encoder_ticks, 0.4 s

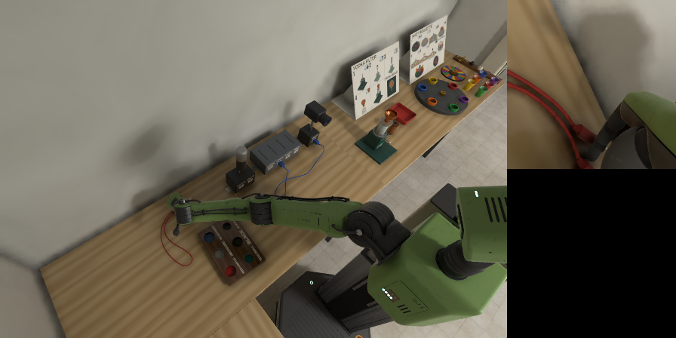R joints 26 49 37 -63 42, 365 -728 15, -39 -13 -91, 30 -95 1, 12, tips 14 28 124, 15 66 125, 7 43 74, -10 40 66. Torso joints 773. Base. Camera 524 -141 1130, -39 -42 -82, -79 61 6
2340,2603,2475,1331,2524,12,14,28,124,15,66,125,7,43,74,-10,40,66,773,0,0,2048

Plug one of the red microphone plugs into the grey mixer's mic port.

2340,2601,2471,1334,2523,0,15,36,124,16,57,126,6,43,74,-10,40,66,773,0,0,2048
